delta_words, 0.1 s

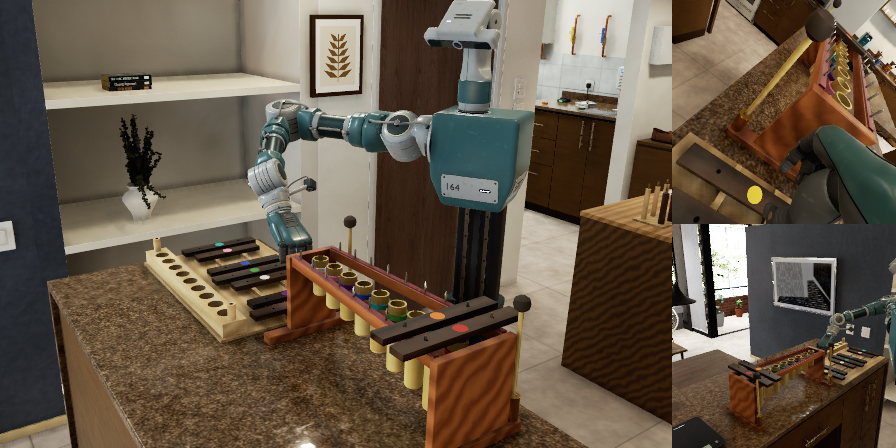R -80 560 1334, 0 100 0, 55 0 -83, 23, tips 15 20 125, 15 74 126, 6 43 74, -10 40 66, -22 39 60. Base. Camera 663, 0 32 95, 100 -1 0

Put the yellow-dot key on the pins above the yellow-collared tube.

R right 1 down 37 away 1 tipaway 0 open 1t500500500i500500500m500500499r500500500l500500500 B500500500
